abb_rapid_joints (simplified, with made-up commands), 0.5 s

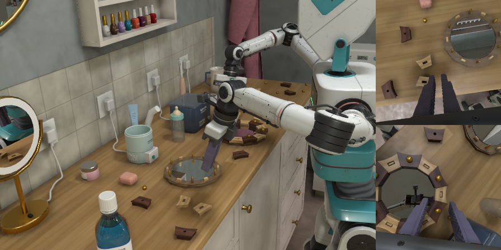R joints 130 50 -125 104 -60 65 -65, 477 -197 96, 13 28 -95, 93 29 21, 47. L joints 138 65 -123 114 -77 76 -152, 467 299 129, 31 -9 -95, -29 -96 0, 14. Torso joints 395. Base. Camera 276 1338 715, 21 -90 -39, -98 -21 -5
T_ROB_R: MoveAbsJ [129.6,49.7,-125.0,104.5,-60.4,65.2,-65.2], v10, fine, tool0;
T_ROB_R: g_MoveTo 47.2;
T_ROB_L: MoveAbsJ [137.6,64.9,-123.1,113.7,-77.4,76.1,-152.2], v10, fine, tool0;
T_ROB_L: g_MoveTo 13.8;
Set_torso [394.5];
Set_base [0.0,0.0,0.0];

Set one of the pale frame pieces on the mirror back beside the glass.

T_ROB_R: MoveAbsJ [128.3,66.5,-124.3,99.9,-64.1,76.9,-63.5], v300, fine, tool0;
T_ROB_L: MoveAbsJ [137.6,64.9,-123.2,113.7,-77.6,76.0,-152.1], v10, fine, tool0;
Set_torso [395.6];
